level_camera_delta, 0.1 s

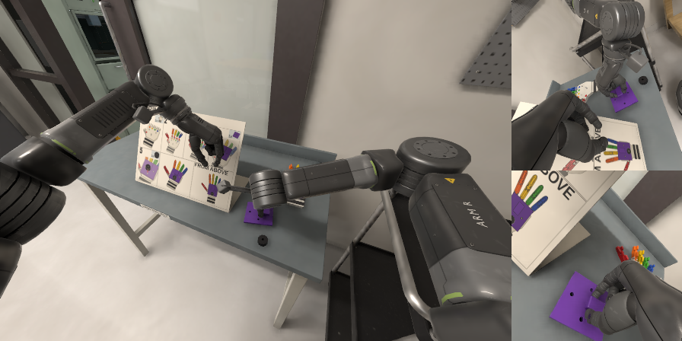R 31 442 355, 0 100 0, 14 0 99, 8, tips 15 30 125, 16 62 126, 6 44 70, -10 40 61, -21 39 56. L -123 292 401, 0 100 0, -100 0 -1, 5, tips 15 -32 125, 16 -62 126, 6 -44 74, -10 -40 66, -21 -40 60. Base. Head -14 32. Camera 473, 2 62 78, 100 -3 0

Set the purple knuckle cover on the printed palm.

R518478522500487500492t502515496i502486495m500500497r500500498l501501499 L499500500500500500501t501500500i500500500m500500500r500500500l500500500 B500500500
